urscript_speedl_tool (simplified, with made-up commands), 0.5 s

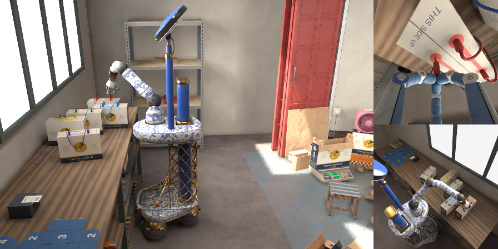R -685 811 2837, -29 92 26, -93 -20 -31, 1, tips 0 -9 133, 8 6 134, -6 4 134. Base. Camera 1039, 0 36 93, 100 1 0

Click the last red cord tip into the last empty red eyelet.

speedl(in_tool([0.006, -0.007, -0.004, 0.00, 0.00, 0.00]), a=5)
rq_move(254)
set_thumb([0.000, 0.000, 0.000])
set_index([-0.002, -0.002, -0.002])
set_middle([0.002, -0.001, -0.002])
set_base([0.000, 0.000, 0.000])
